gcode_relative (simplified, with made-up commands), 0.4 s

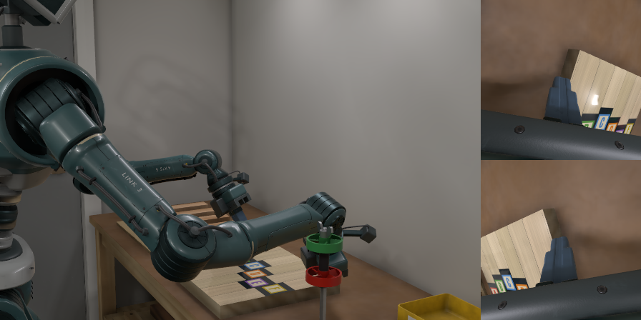R 568 -267 48, 33 44 -84, -7 -87 -49, 0. L 565 64 49, 33 -43 -84, 9 -87 48, 0. Base. Camera -154 -1319 549, 44 88 -20, 89 -45 0

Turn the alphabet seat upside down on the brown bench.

T1 G91 G1 X-0.7 Y8.8 Z-20.0 A0.0 B0.0 C0.0 S1.0
T2 G91 G1 X-0.1 Y-10.0 Z-20.9
